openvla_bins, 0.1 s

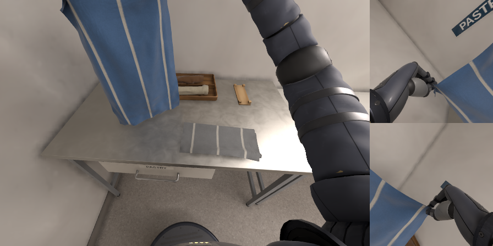R -62 -403 414, -35 18 92, -48 -88 -1, 0, tips 14 38 125, 17 51 125, 6 45 62, -10 43 56, -22 41 51. L -288 -308 331, -19 11 97, 26 96 -6, 0, tips 13 -47 122, 22 -51 126, 3 -48 125, -13 -47 121, -27 -49 109. Base. Head -8 49. Camera 1437, 0 -66 -75

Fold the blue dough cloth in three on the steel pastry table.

127 124 132 128 128 128 0 128 128 128 128 128 128 128 128 128 128 128 128 128 128 128 127 124 131 128 128 128 0 128 128 128 128 128 128 128 128 128 128 128 128 128 128 128 122 128 128 128 128
